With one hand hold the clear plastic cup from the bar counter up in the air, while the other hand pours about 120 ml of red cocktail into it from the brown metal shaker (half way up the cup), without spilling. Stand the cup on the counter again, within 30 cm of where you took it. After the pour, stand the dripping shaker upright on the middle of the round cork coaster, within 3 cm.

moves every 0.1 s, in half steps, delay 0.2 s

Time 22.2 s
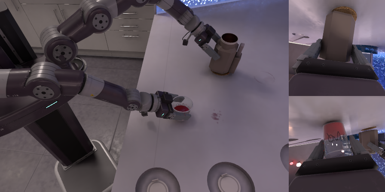C550 R531654365588546513485500599077e422589348 L577639431572561466548491587092e485559424

R479466527500494500500 L439462442522526484500
R481464528 L442460439521528481500
R481464528500496500500 L442460436520528480500
R481466526500494500500 L443462440520526480500
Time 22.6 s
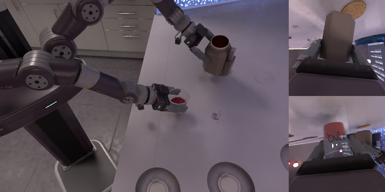C550 R528648369587546516482500598078e421583350 L566633421572559464559473576092e480549420

R480468523 L446462443518526479500
R485470521500496500500 L454464447518524476500
R486472519500496500500 L458468453519522474500
R487476518500496500500 L463472460518522473500
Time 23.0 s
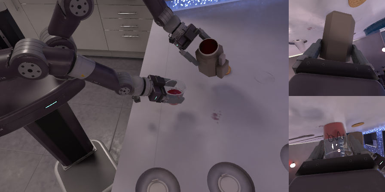C550 R525641375587546519479500598077e419574352 L553624408574553459567451556092e472537414

R487478515 L468476467516522472500
R488482514500498500500 L473478474516520472500
R491484511 L474480478518518470500
L476480479516516469500
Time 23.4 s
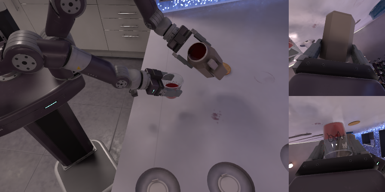C550 R523637379586546521477500597077e417570354 L547620401576546455564434540092e469535412

R496494502 L479482482515514468500
L482482484513512466500
L483484486513510466500
R496498499 L486484488513508469500
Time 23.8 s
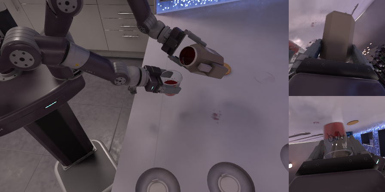C550 R522635380586546521476500597077e417569354 L543617396580535451551417523092e468535412

L489486491512506471500
L490488494509504474500
L491490495507504480500
L494492498503502487500
